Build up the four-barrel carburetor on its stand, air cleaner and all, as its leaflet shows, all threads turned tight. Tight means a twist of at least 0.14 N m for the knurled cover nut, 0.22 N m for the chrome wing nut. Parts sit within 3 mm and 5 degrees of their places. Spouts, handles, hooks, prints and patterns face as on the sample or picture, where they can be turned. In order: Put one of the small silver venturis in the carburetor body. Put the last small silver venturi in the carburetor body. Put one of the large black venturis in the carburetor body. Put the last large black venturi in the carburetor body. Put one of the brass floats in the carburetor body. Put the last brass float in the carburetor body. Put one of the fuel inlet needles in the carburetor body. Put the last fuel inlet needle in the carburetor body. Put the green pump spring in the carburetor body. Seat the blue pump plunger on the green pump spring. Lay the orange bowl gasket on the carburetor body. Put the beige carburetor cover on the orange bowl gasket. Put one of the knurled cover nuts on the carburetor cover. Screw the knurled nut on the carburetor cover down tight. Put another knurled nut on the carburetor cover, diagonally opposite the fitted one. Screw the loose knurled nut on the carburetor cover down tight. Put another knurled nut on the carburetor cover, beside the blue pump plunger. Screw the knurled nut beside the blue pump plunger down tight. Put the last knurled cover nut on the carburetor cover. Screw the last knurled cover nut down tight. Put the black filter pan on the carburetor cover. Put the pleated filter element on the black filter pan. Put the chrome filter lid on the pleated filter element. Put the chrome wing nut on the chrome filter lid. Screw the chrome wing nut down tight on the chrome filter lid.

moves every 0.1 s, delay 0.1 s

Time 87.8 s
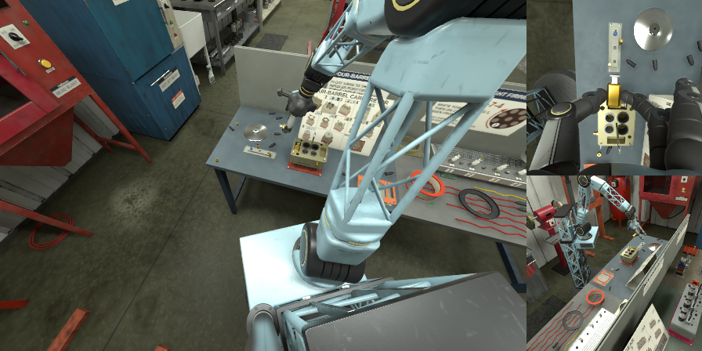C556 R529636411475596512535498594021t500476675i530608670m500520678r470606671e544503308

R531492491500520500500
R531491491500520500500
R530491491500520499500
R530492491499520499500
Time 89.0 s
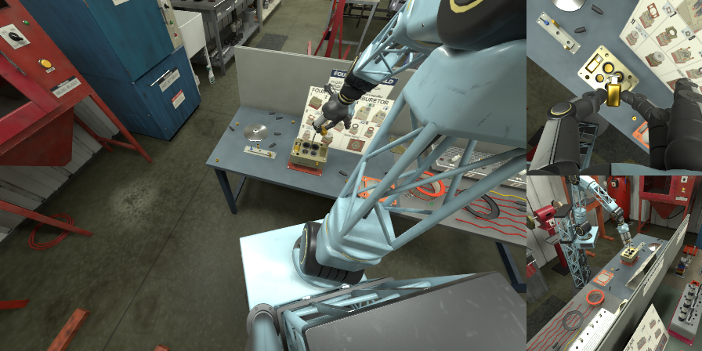C556 R567631401492596526594498534021t500476675i530608670m500520678r470606671e545500290

R515528496500520499500
R511530497500520499500
R506531498500521500500
R503532499500521500500
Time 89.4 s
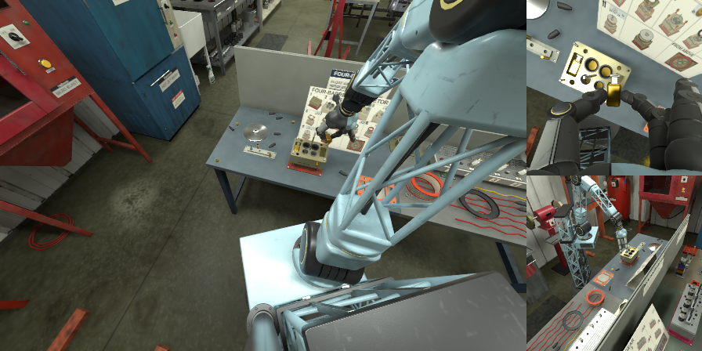C556 R574642399500596527600498506021t500476675i530608670m500520678r470606671e546501296

R501532499500520499500
R500530500500519499500
R499524500500515500500
R499519500500509500500
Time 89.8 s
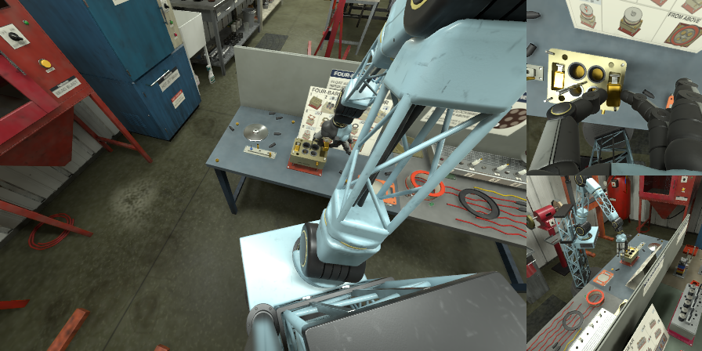C556 R575655398508596526597498477021t500476675i530608670m500520678r470606671e546503306

R500513499500504500500
R500508499
hold
hold
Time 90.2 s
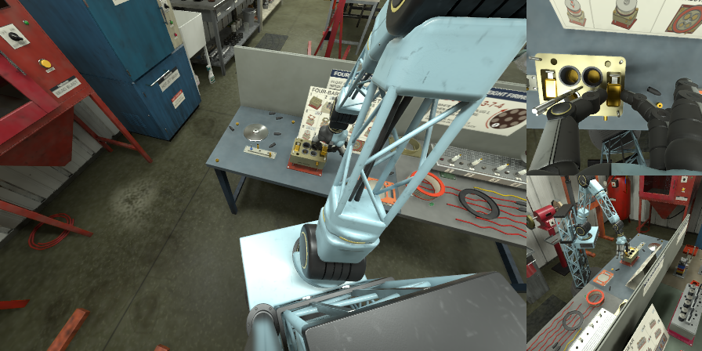C556 R575661398510596525595498469021t500476675i530608670m500520678r470606671e545504312

hold
hold
R499500501
hold
R499500501
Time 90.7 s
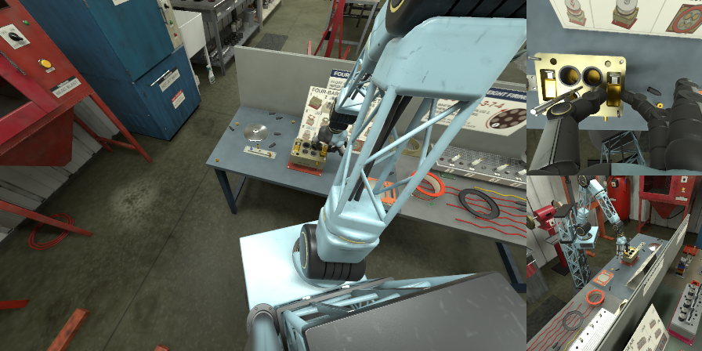C556 R575661398510596525595498469021t500476675i530608670m500520678r470606671e545504312

hold
hold
R500501500
R501503500500499500500
R501505500500498500500
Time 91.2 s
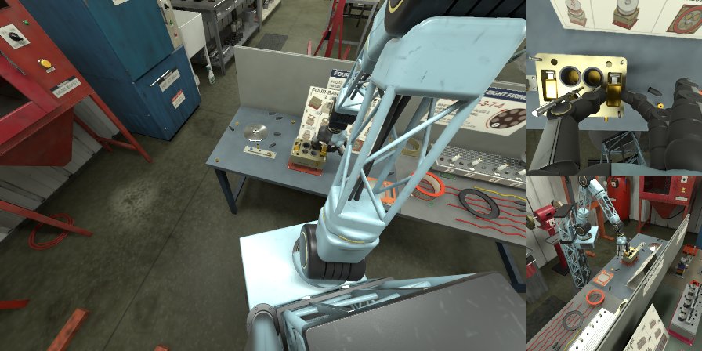C556 R574661399510596525595498469021t500476675i530608670m500520678r470606671e545504312

R501505500
R500505500
R500505500
R500504500
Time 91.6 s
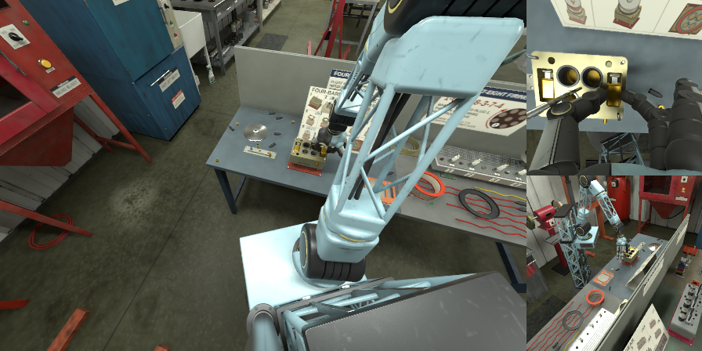C556 R575663399510596525596498471021t500476675i530608670m500520678r470606671e546505314

hold
hold
hold
Rt500505499m500493498r500501500
Rt500501500m500499500
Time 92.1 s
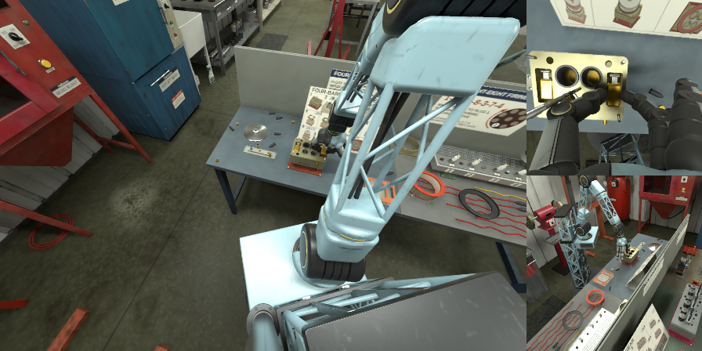C556 R575664399510596525596498471021t500476675i530608670m500520678r470606671e546505315

Rt500499500m500501500
Rr500501500
Rt500499500m500501500
Rt500498500r500499501
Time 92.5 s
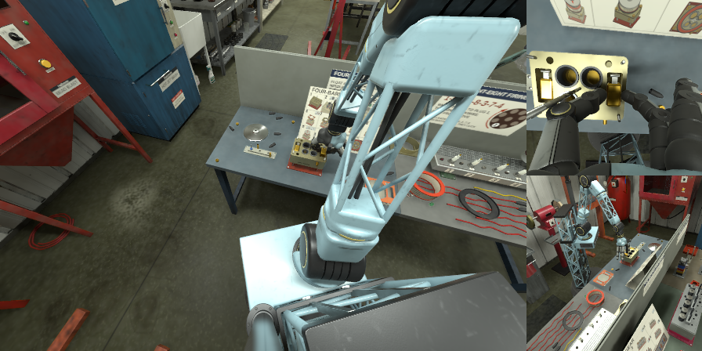C556 R575664399510596525596498471024t500475676i530608670m500522678r470608670e546505315

Rt500498500m500502500
hold
Ri500504497r500505497
Ri500508494m500502500r500512492
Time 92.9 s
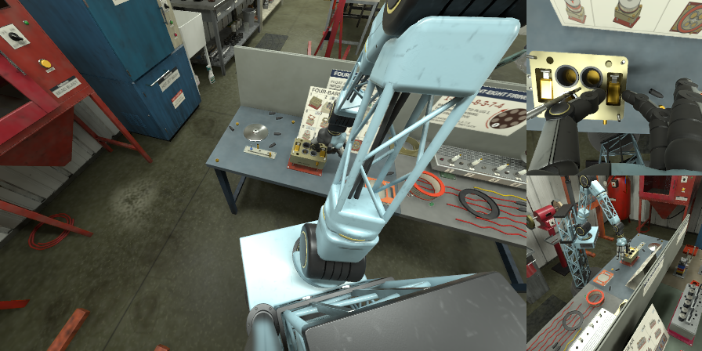C556 R575664399510596525596498471028t500473676i530608670m500524678r470606672e546505315

Ri500508494r500510493
Ri500510492
Ri500510492r500509493
Ri500508493
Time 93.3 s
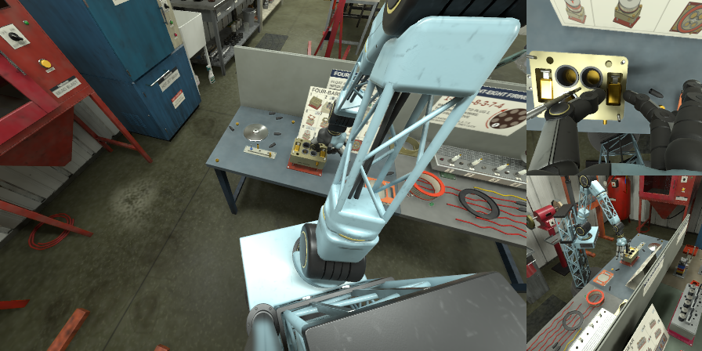C556 R575664399510596525596498471029t500473676i530617663m500525678r470616664e546505315

hold
R503499499i500502498r500505496
R509498496i500504496r500504496
R514498492
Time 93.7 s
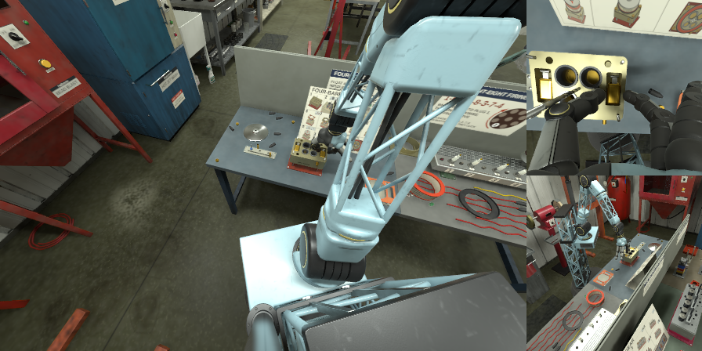C556 R576664398510596525596498471029t500473676i530621660m500525678r470623659e547505314

R517499490r500502498
R514502492
R508504495
R502505498
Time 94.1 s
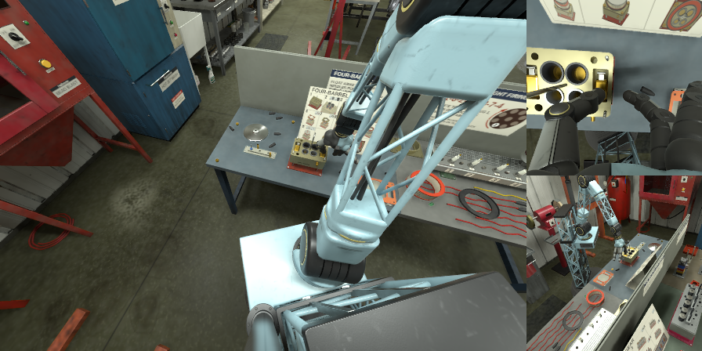C556 R581664395509596526596498471029t500473676i530622660m500525678r470625657e549505313

R500502500
hold
hold
R500500500
hold
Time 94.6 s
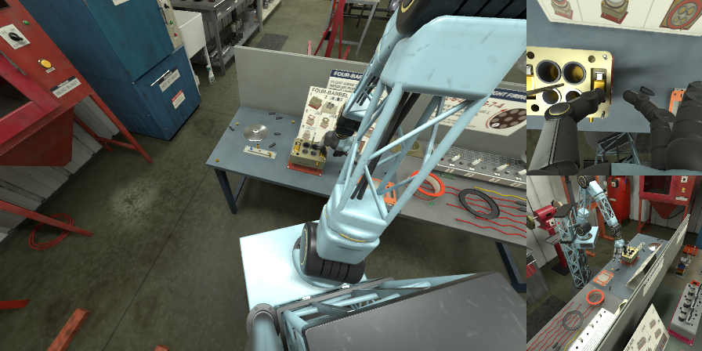C556 R582665395510596525596498471029t500473676i530622660m500525678r470625657e549505313

R500501500
hold
R500502500
hold
Rt500499500
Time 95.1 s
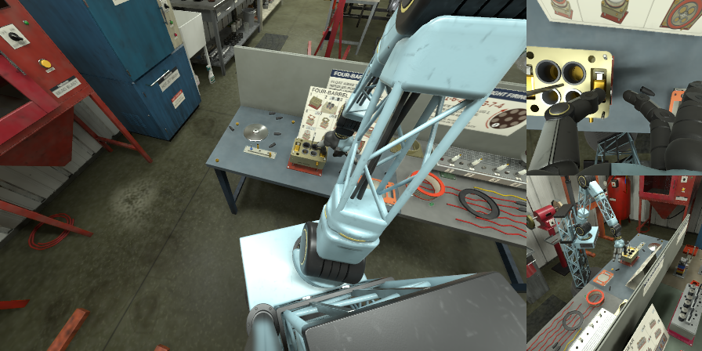C556 R582665395510596525596498471029t500473676i530622660m500525678r470625657e550505314

hold
R500501501
hold
R500501502
hold
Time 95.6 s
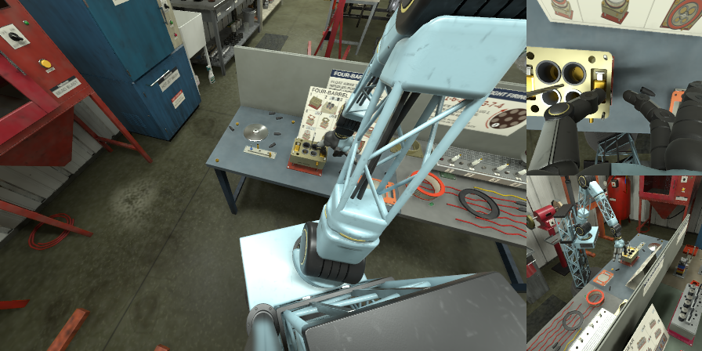C556 R581665395509596526596499471029t500473675i530622660m500525678r470625657e550505314

R500501502
hold
Rt500498501
hold
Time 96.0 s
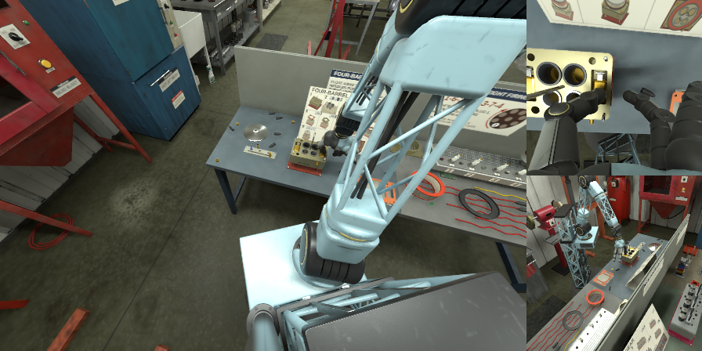C556 R581665396509596526596499471029t500473675i530622660m500525678r470625657e550505314

hold
R500495500
R500487500
R499474500499497499500
R497464500498493500500t500502500i500503497m500498500
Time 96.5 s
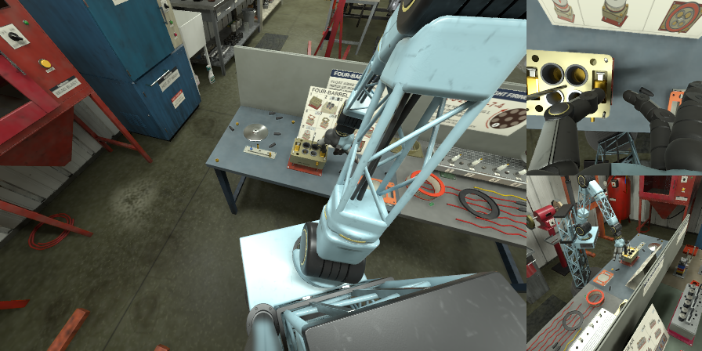C556 R581662396509596525596498471031t500471676i530622660m500525678r470625657e549505312

R492455502497488500500m500499500
R486451504497486500500t500504499i500502498m500495499r500498501
R475454507496485500500t500502500i500504497m500499500r500501500
R465460509496485500500m500499500
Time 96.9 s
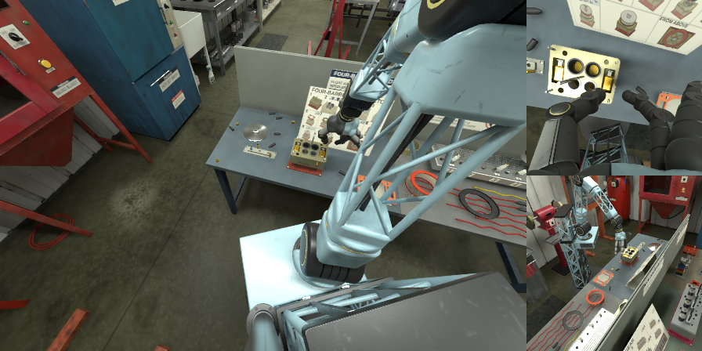C556 R577644397506597523599497487026t500474676i530621661m500523678r470623658e546501299

R457470512496484500500t500505499i500502498m500494499r500499501
R452478512496484500500t500502500i500502498m500499500r500501500
R448486513496484500500t500503499i500501499m500497499r500500501
R447490513496484500500t500501500m500501500
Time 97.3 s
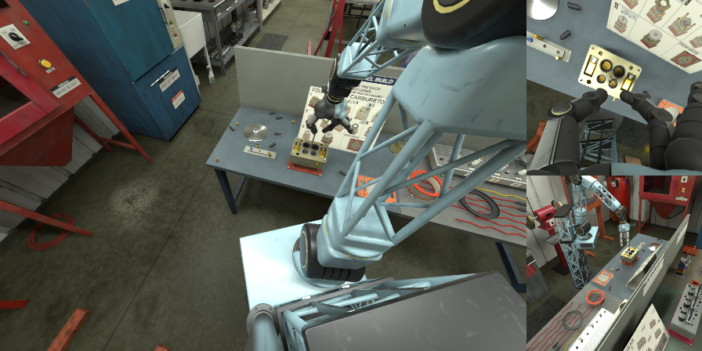C556 R560632401502598519599496509020t500476676i530624658m500520678r470624657e543500293

R447492513497484500500
R446494513497485499500m500501501
R446496513497485499500r500502498
R446498514496485499500
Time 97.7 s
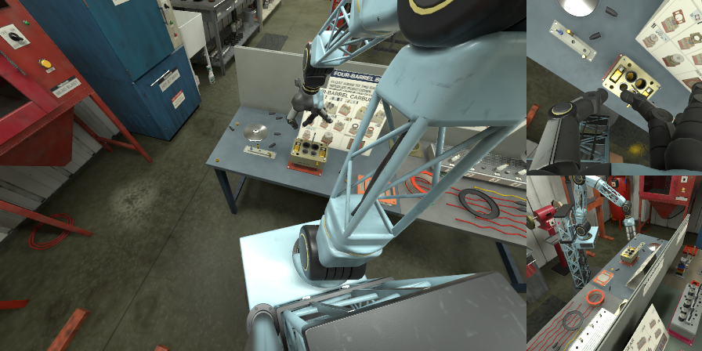C556 R537629407500599514595495531020t500477676i530625657m500521678r470623659e541501297

R448505513497484499500
R451515512497484499500
R457529510497484499500
R467539508497485498500
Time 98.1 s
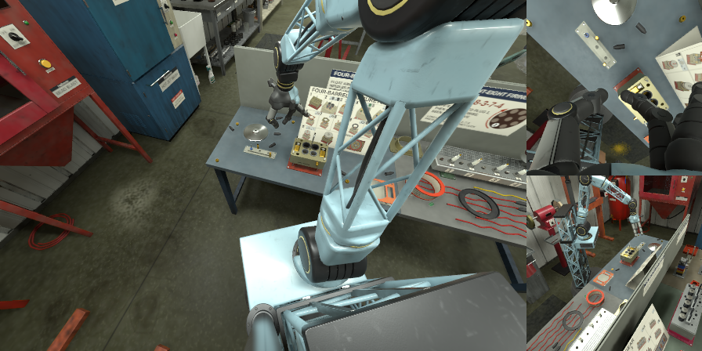C556 R515634412500600509584495554021t500477676i530625657m500521678r470623659e536504311

R478548505498485498500
R488552503499485498500
R495552501499485498500e498516537
R499549500498485498500e499516535
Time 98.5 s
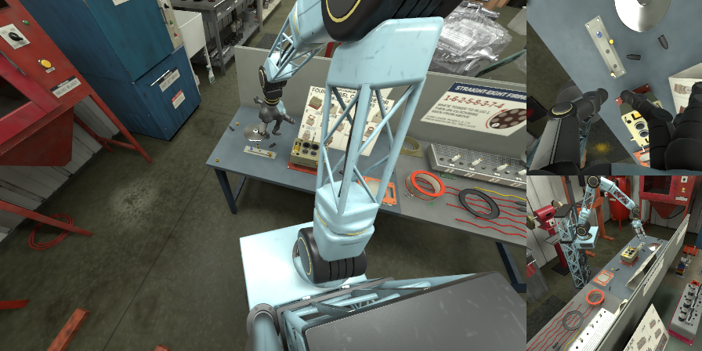C556 R508652414502600506572494569020t500477676i530625657m500521678r470623659e532508322

R501541500499489499500
R501533499500493499500
R500521499
R500512500
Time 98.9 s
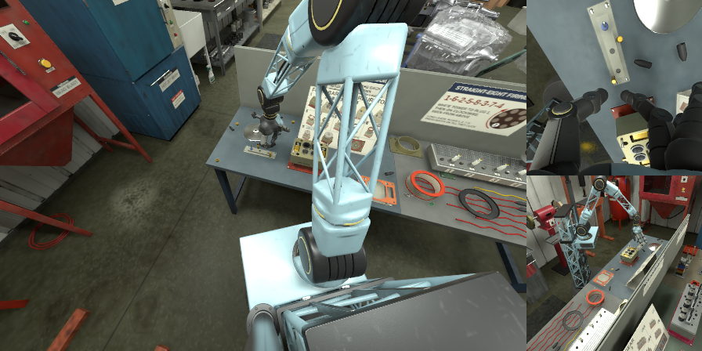C556 R508669414504600504561494579020t500477676i530625657m500521678r470623659e531515336

R500505500
hold
hold
hold
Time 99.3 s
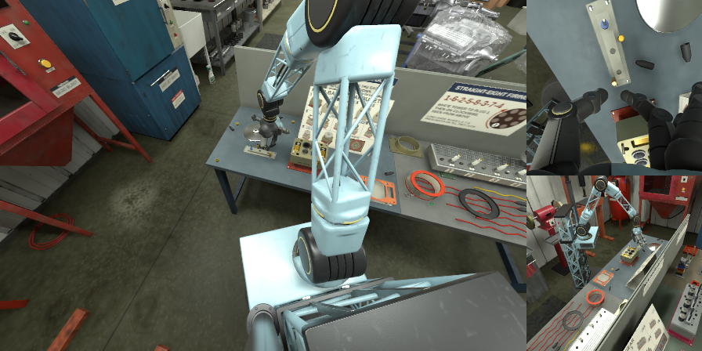C556 R508670414504600505561494579020t500477676i530625657m500521678r470623659e531516337

R501505501
R501511501
R501520501
R501526500
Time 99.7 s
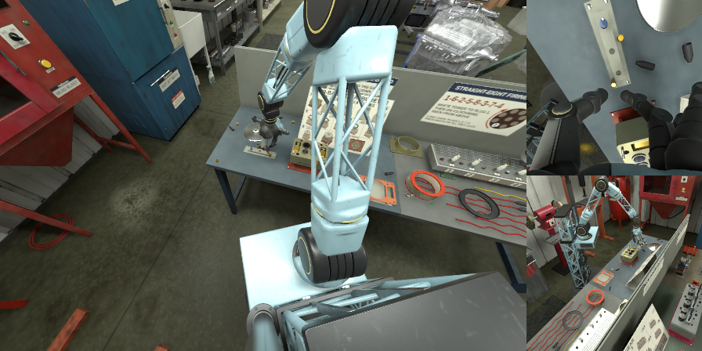C556 R509673414504600505561494579020t500477676i530625657m500521678r470623659e530516338

R501527500
R501523500
R500516500
R500510499
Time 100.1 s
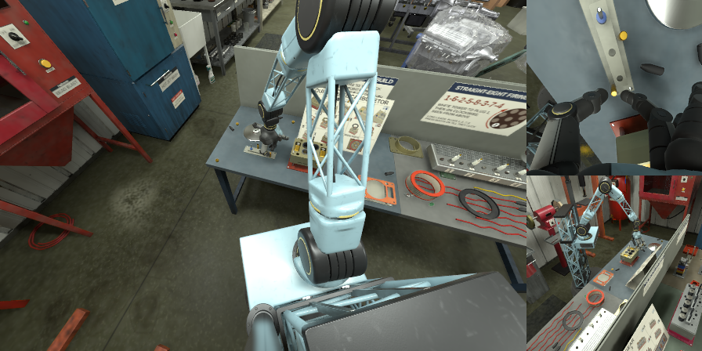C556 R509684414504600504561494579020t500477676i530625657m500521678r470623659e528522346

R500504500
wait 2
R500500500t500503500m500496500r500502498
Rt500504500m500495500
Rt500504500m500495500
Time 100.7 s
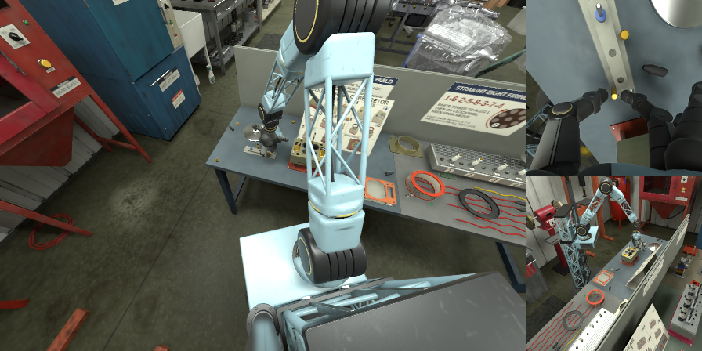C556 R509685414504600505561494579018t500478676i530625657m500520678r470623659e528522347

Rt500504500m500495500
Rt500504500m500495500
Rt500504500m500495500
Rt500501500m500498499
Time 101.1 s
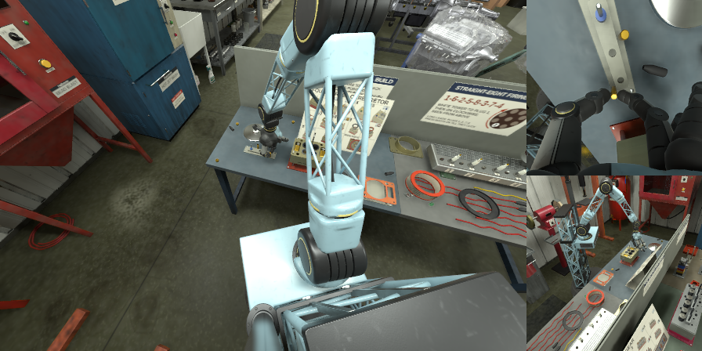C556 R509685414504600505561494579010t500482676i530625657m500515679r470622659e528522347

Rt500503499i500497502m500493497r500501499
Rt500505498i500493506m500489495r500497502
Rt500507497i500493506m500488495r500493506
Rt500508497i500492506m500488495r500492506
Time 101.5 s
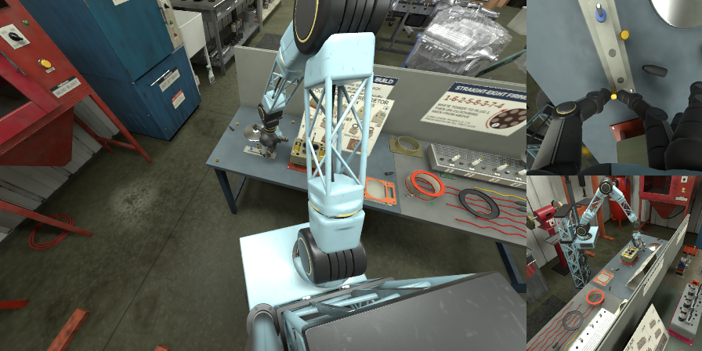C556 R509685414504600505561494579008t500482676i530622659m500514678r470620661e528522347

Ri500492506r500494505
Ri500492506r500495504
Ri500492505r500494504
Ri500492505r500496503
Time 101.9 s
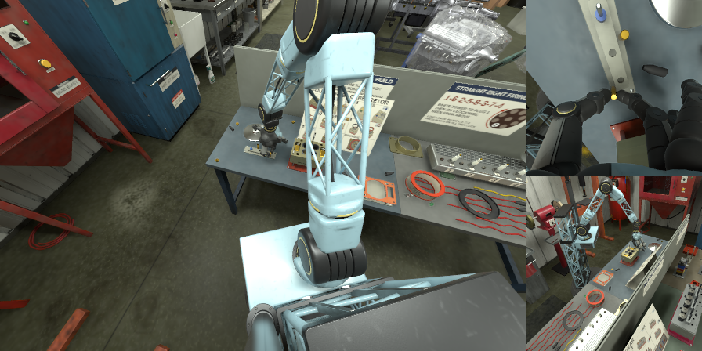C556 R509685414504600505561494579007t500483676i530612667m500513678r470611668e528522347

R500496500i500492505r500498501
R500489500i500492505
R502478500i500492505
R506468501
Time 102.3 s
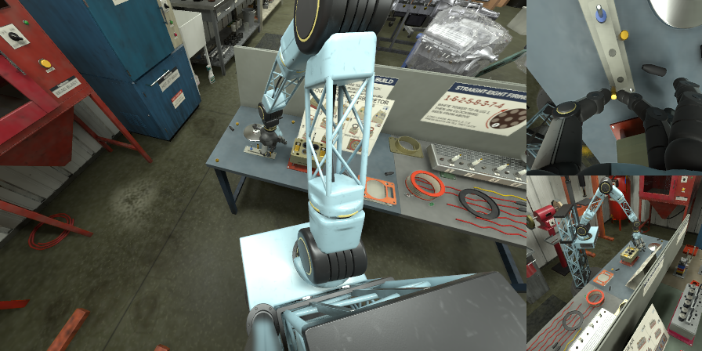C556 R509683414504600505561494579007t500483676i530603672m500513678r470605672e528521345

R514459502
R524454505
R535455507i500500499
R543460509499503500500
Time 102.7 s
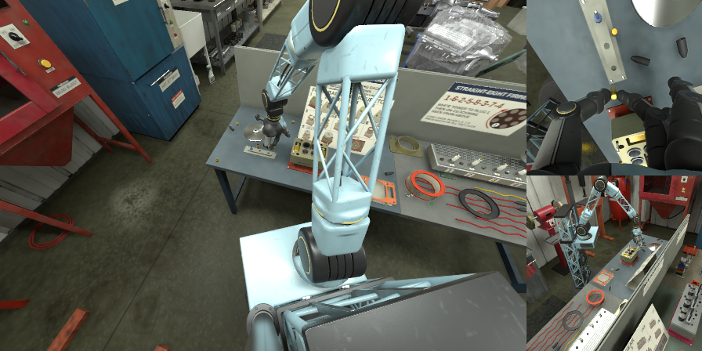C556 R514668415504600505561494579007t500483676i530598676m500513678r470603673e533514335

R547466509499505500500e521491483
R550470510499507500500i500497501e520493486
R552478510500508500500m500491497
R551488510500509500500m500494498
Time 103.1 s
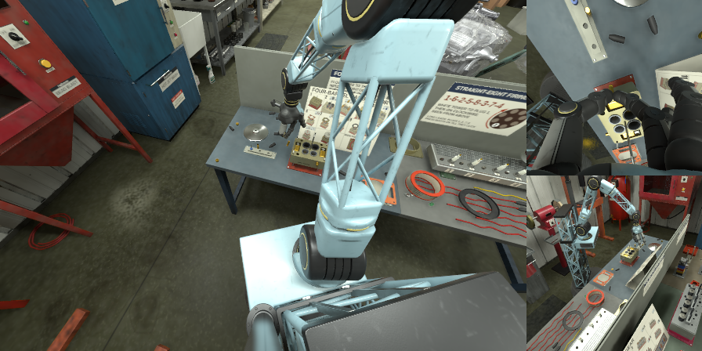C556 R533653418503600504566495575000t500487674i530597675m500507675r470603674e541510327

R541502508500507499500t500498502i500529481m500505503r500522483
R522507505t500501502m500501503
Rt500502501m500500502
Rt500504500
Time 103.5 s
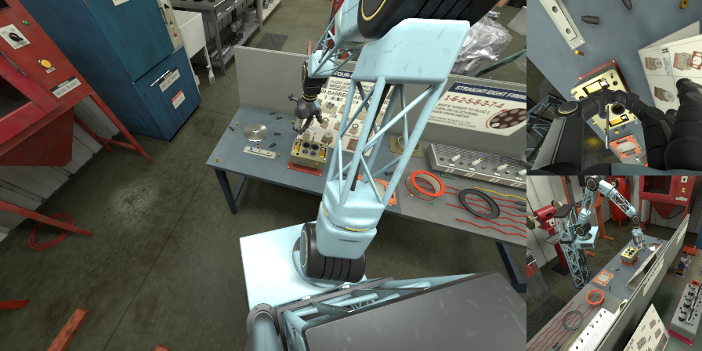C556 R549652421504600504573495568000t500486676i530620661m500509678r470617664e546511328

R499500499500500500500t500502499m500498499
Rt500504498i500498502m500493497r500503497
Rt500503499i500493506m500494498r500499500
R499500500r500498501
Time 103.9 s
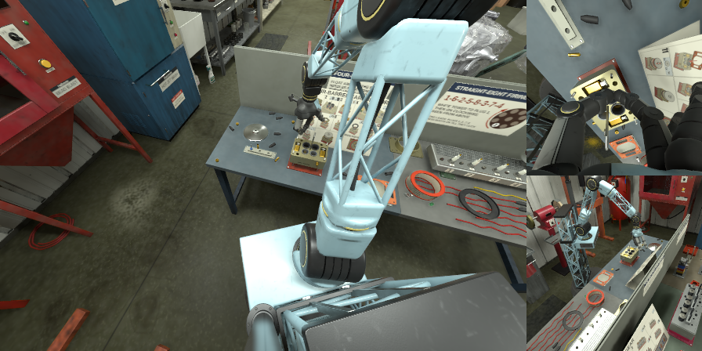C556 R549652421504600504573495568000t500488676i530624657m500508678r470620661e546511328

R496501501i500492506r500499500
R490503502500499500500i500493505r500502499
R483505502500495500500i500494504
R477507503500490500500m500496498r500505496
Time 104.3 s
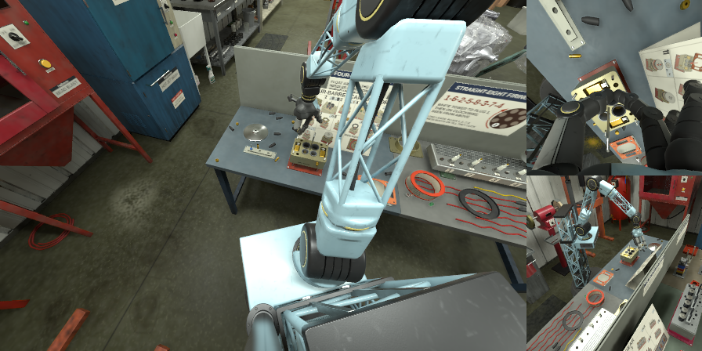C556 R547652422504600504572495569000t500488676i530615664m500507678r470613667e545511329

R473509503500486500500t500498499i500502499m500502499r500504496
R469510504500483500500t500492500i500509493m500510500r500506494
R467510504500482500500t500489500i500511491m500514500r500507494
R467510505500482500500i500509492m500511500
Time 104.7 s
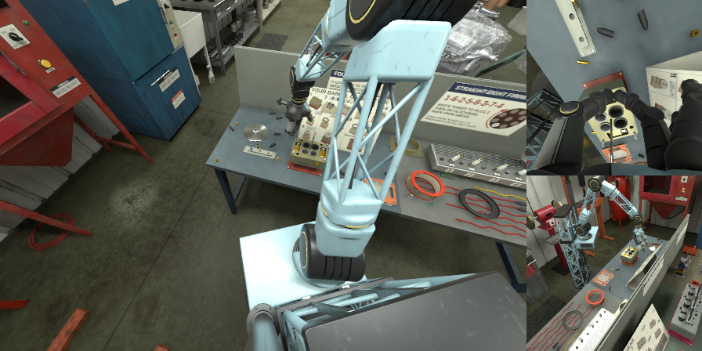C556 R535656423503600504556495583004t500484676i530617663m500512678r470620661e542513333

R468511505500482500500
R468510505501482501500r500501499
R467510504501482501500
R468510504500482500500
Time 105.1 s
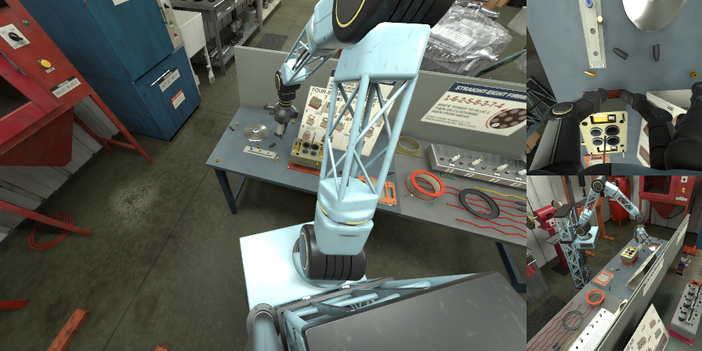C556 R521661425502600505533494594020t500477676i530624657m500520678r470624657e540516338

R468510505500482500500
R467511504500482501500
R468510504500482501500
R468510505500482500500
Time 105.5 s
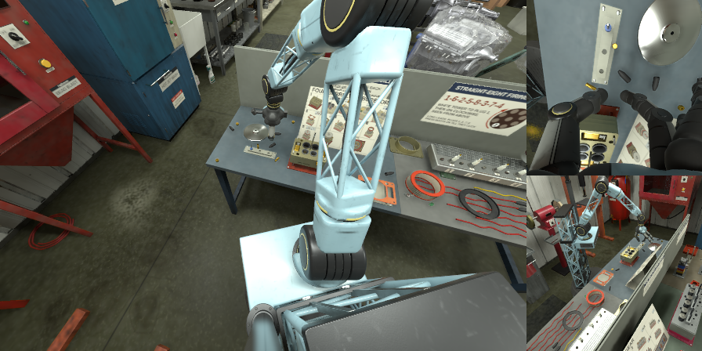C556 R510664427501600505511495599020t500477676i530624657m500520678r470625657e538518342

R469510505501482500500
R471509504501483501500
R477507503500488501500e499508511
R483505502500493500500e499507509
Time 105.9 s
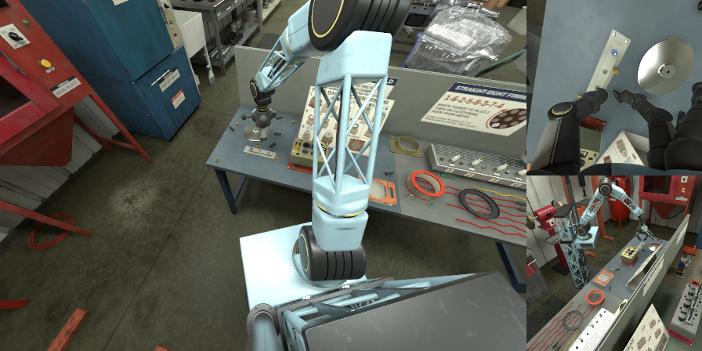C556 R497668429499600506486494599020t500477676i530624657m500520678r470625657e535522348

R489504501500497500500e498504505
R493502501
hold
hold
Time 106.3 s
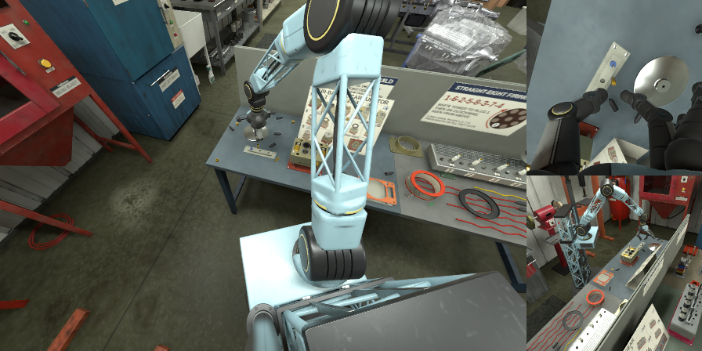C556 R492670430499600505479495598020t500477676i530624657m500520678r470625657e534524350

hold
hold
R501505500
R501511500
R502521500
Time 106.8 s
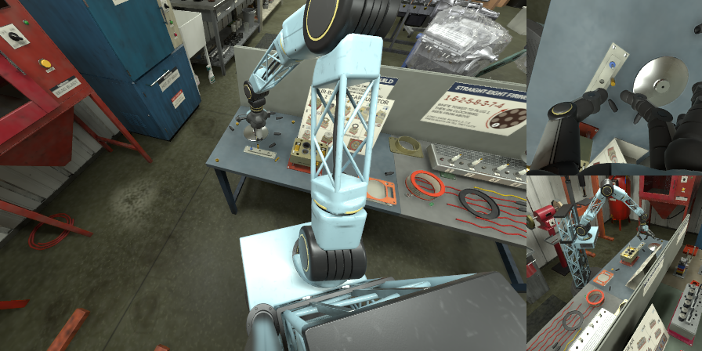C556 R492671430499600505479495598020t500477676i530624657m500520678r470625657e534525352

R502527500
R501528500
R500523500
R500516500
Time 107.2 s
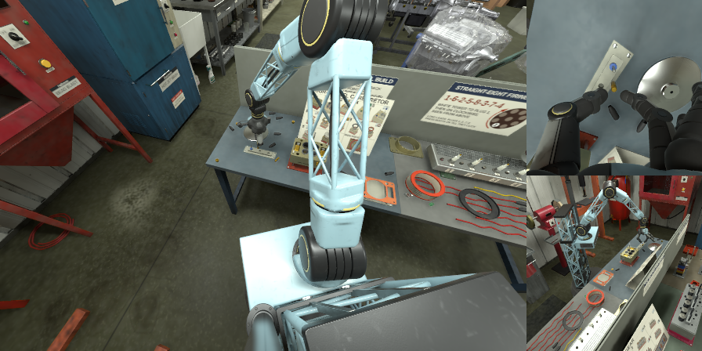C556 R492681430499600505479495598020t500477676i530624657m500520678r470625657e532529356

R501510500
hold
hold
hold
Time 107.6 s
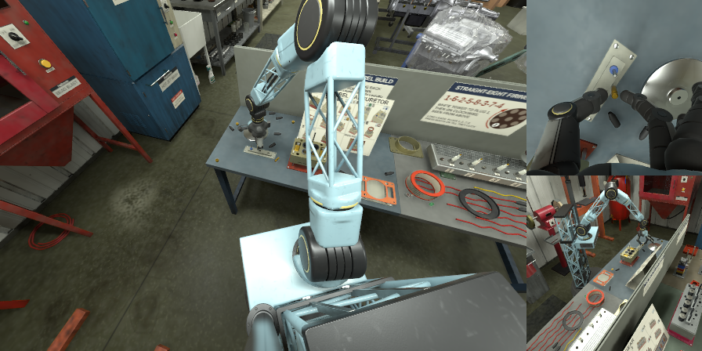C556 R492685430499600505479495598020t500477676i530624657m500520678r470625657e531531358

Rt500504500m500497500
Rt500505500m500496500
Rt500505500
Rt500505500m500496500
